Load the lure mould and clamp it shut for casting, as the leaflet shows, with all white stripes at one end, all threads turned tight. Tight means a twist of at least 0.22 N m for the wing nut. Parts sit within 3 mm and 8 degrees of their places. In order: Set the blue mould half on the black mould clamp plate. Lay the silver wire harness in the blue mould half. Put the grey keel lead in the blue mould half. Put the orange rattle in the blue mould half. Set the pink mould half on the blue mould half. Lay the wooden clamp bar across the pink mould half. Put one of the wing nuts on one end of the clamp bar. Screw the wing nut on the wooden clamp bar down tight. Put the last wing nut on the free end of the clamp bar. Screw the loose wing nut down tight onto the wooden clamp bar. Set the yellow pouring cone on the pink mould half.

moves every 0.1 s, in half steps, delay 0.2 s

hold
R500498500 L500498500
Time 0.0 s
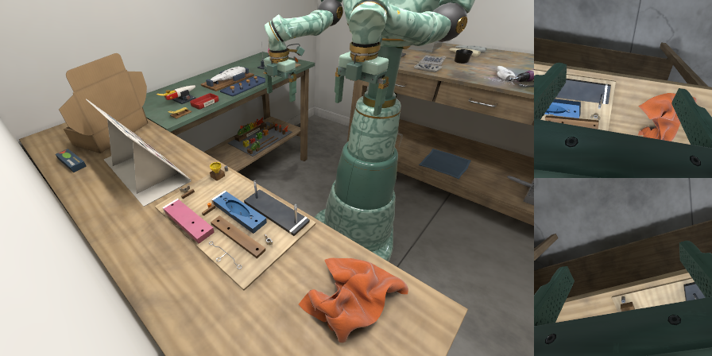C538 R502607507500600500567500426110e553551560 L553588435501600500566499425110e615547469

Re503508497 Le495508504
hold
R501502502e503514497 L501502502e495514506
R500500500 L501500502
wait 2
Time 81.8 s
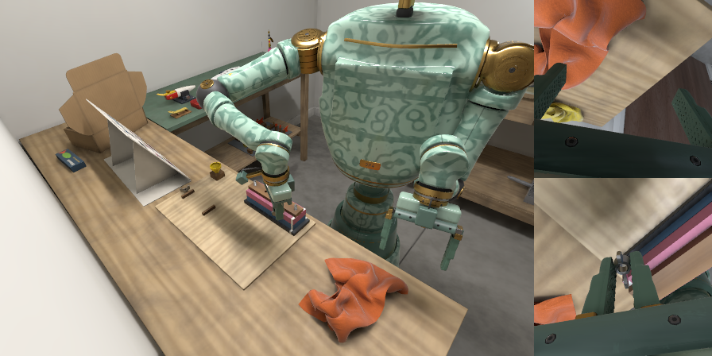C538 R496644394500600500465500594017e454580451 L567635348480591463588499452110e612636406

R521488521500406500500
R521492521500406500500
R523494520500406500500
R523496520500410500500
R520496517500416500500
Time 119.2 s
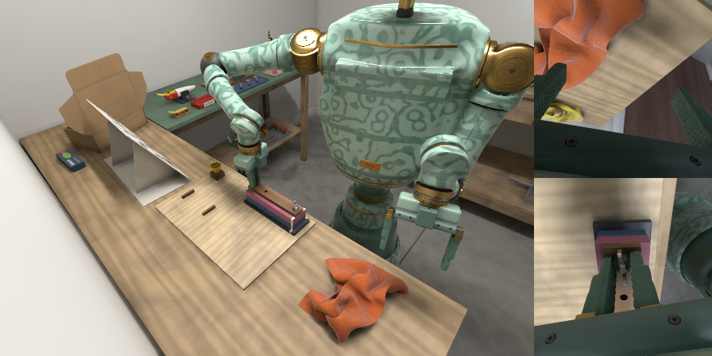C538 R478648431500600500561500579016e450573495 L567635348480591463588499452110e612636406

R501500502500578500500
R501500502500560500500
R501500502502550499500
R501500502502548499500e498494494
R501500502502548499500
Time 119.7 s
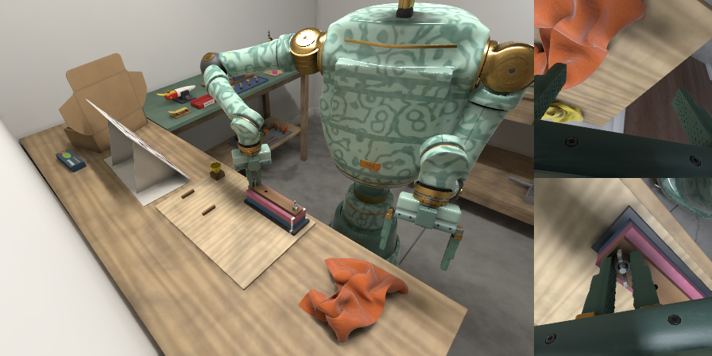C538 R478648431500600499599500517016e450574495 L567635348480591463588499452110e612636406

R501500502500548500500
R501500502500550500500
R501500502500550500500
R501500502500548500500
R500502500500546500500
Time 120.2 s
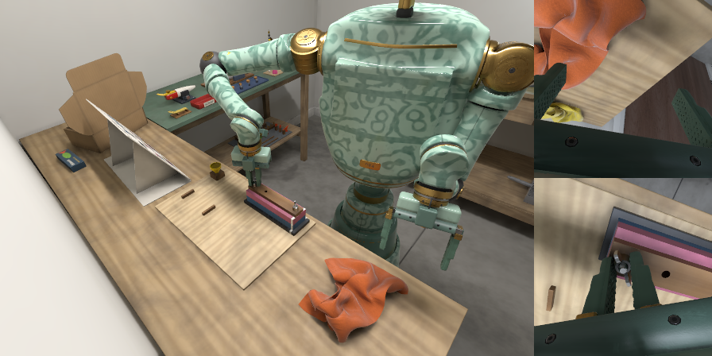C538 R478648431500600500596500473016e450573494 L567635348480591463588499452110e612636406

R500502500500548500500
R500502500500550500500
R500502500500550500500
R500502500502548499500
R500502500502536499500
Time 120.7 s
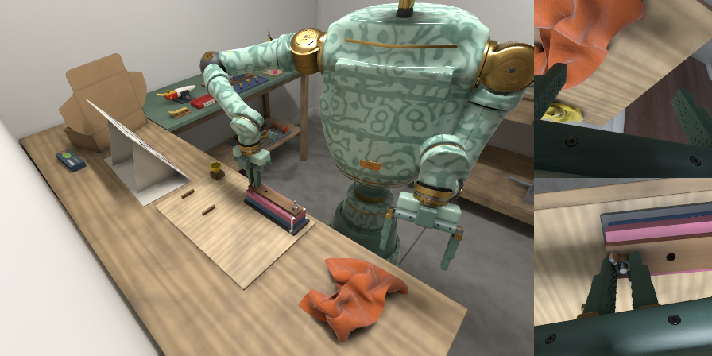C538 R478647431500600500577500436015e450573495 L567635348480591463588499452110e612636406

R500502500500524500500
R500500500500494500500
R500500500500486500500
hold
hold
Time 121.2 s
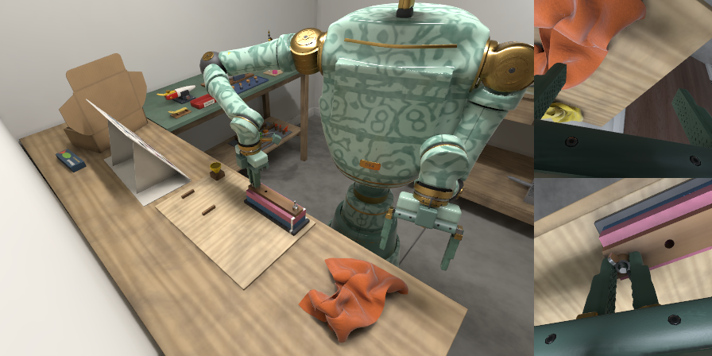C538 R478647431500600500560500420015e450573494 L567635348480591463588499452110e612636406

hold
R500500500500500500529
hold
hold
hold
hold
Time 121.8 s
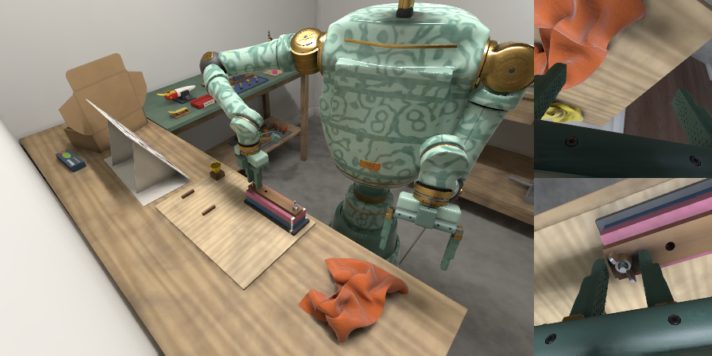C538 R478647431500600500563500422044e450573494 L567635348480591463588499452110e612636406

hold
R501484502
R497468505500498500500
R484462515500490500500
R467466529500480500500
R446480550500464500500
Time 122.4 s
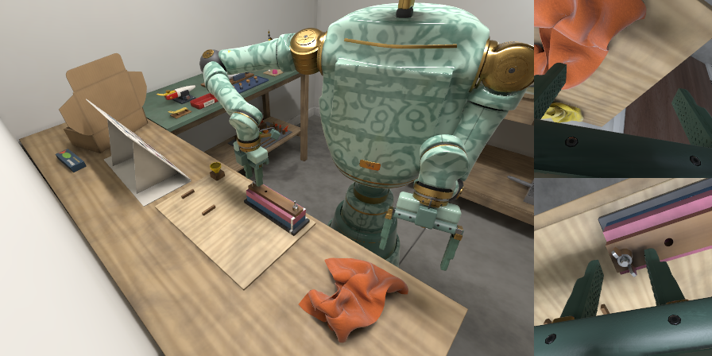C538 R477643432500600500564500423044e450572495 L567635348480591463588499452110e612636406

R430496567500454500514
R421508576500448500500
R417514579500446500500
R417516577500444500500
R418518575500444500500e531478549
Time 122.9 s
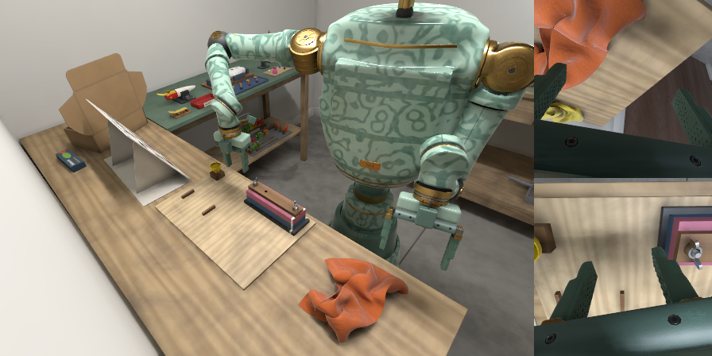C538 R461641447500600500587500451058e455562513 L567635348480591463588499452110e612636406

R423518571500448500500 Le500500500
R432516564498454501500
R452510548499466502500
R471506530501478502500
R487502512
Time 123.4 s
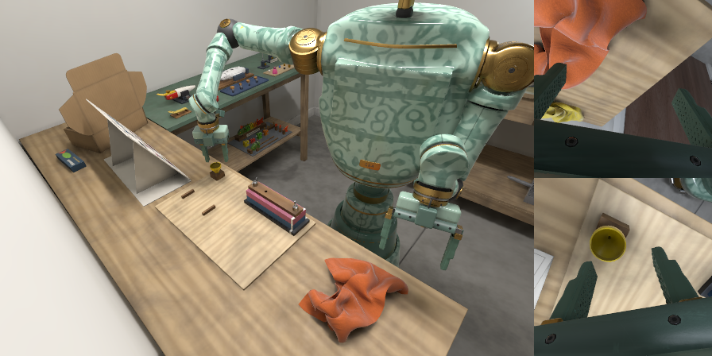C538 R442646466501600499600499493058e463555524 L567635348480591463588499452110e612636406

R497500503
hold
hold
hold
R501508498
R503518495
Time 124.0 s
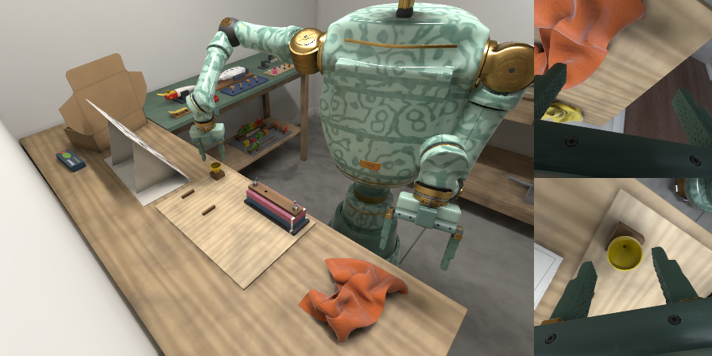C538 R439646468500600500600500500058e464555525 L567635348480591463588499452110e612636406

R503530495
R501536498
R501530498
R502518499
hold
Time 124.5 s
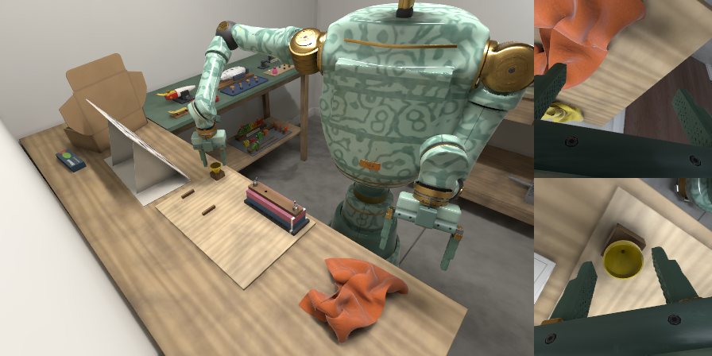C538 R439653467500600500600500500058e462557523 L567635348480591463588499452110e612636406

R500502500
hold
R500500500500500500479
hold
hold
hold
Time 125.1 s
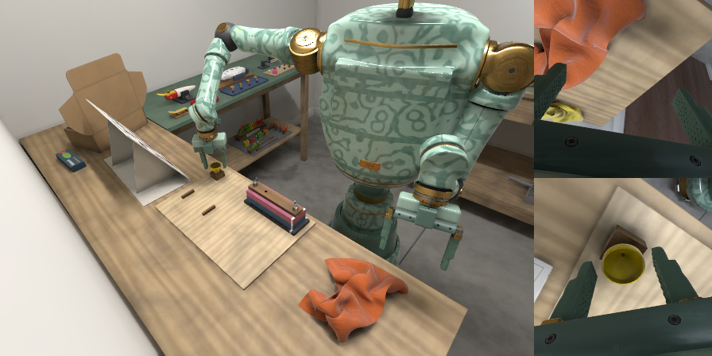C538 R439654467500600500600500500050e461557522 L567635348480591463588499452110e612636406

hold
R500498500500500500497
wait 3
R500486500
R502470499
R505450496
